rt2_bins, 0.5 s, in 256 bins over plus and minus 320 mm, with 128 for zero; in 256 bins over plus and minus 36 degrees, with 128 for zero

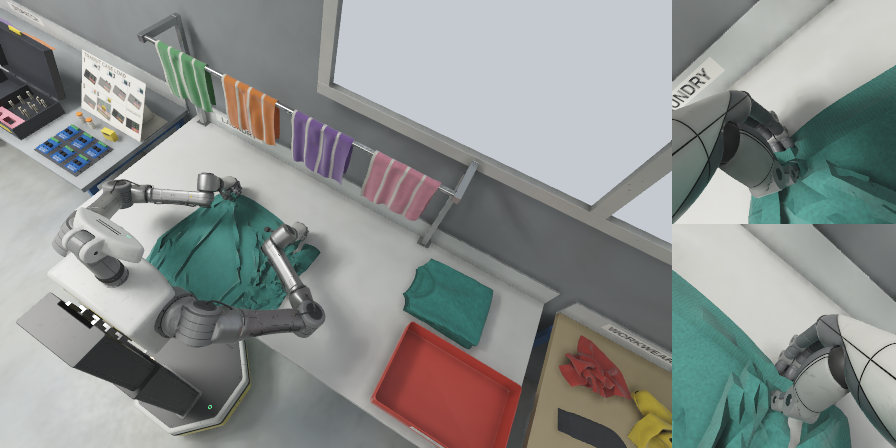R 652 -176 16, 0 0 -100, 100 0 0, 22, tips 16 33 133, 25 71 135, 7 71 135, -12 72 132. L 679 198 17, 0 0 -100, -100 0 0, 21, tips 16 -35 133, 25 -72 136, 7 -71 136, -12 -71 132. Base. Camera -33 -627 1461, 50 20 -84, 52 -85 11

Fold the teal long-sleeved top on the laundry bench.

0 128 128 129 128 128 128 255 130 145 122 127 119 125 128 123 126 128 126 128 128 128 129 128 128 128 255 130 113 123 127 136 126 128 132 127 128 130 128 128 128 128
